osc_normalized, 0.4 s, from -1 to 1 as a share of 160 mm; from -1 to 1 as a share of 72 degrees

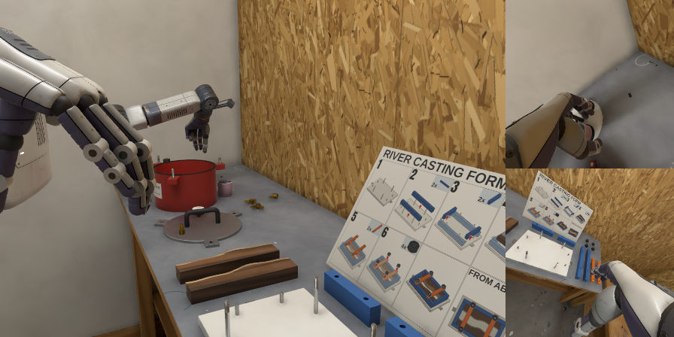R 343 -480 348, 0 0 -100, 100 0 0, 96, tips 15 -12 123, 21 106 124, 4 106 125, -13 107 122, -28 104 102. L 447 728 151, -1 0 -100, 36 -93 0, 46, tips 15 -16 124, 23 -77 125, 6 -78 126, -10 -40 66, -22 -39 60. Camera 457 -822 450, 11 96 -24, 99 -12 -2

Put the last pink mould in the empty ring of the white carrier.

[0.000, 0.000, 0.000, 0.000, 0.000, 0.000, -1.00, 0.000, 0.000, 0.000, 0.000, 0.000, 0.000, 0.000, 0.000, 0.000, 0.000, 0.000, 0.000, 0.000, 0.000, 0.000, 0.310, -0.295, -0.006, -0.068, 0.151, -0.232, -0.38, 0.000, 0.031, 0.000, 0.000, -0.031, 0.000, 0.000, -0.031, 0.000, 0.000, 0.000, 0.000, 0.000, 0.000, 0.000]
